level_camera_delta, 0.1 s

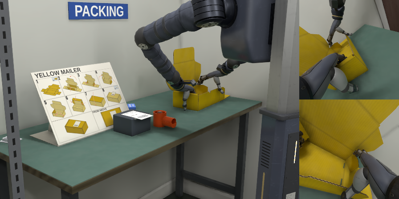R 346 423 1997, -12 99 12, -70 -17 70, 96, tips 15 -37 105, 21 130 107, 4 131 109, -13 131 104, -31 125 83. L 211 461 1815, 14 97 19, -57 23 -79, 81, tips 15 -1 124, 21 -97 124, 4 -96 124, -12 -98 122, -28 -95 107. Base. Camera 486, 0 23 97, 100 0 0

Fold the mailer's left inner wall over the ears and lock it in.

R502510497496500497500t501501501m500490505l501500500 L501499503505500496499t500502500i500504501m501503501r500498499l500500500 B500500500
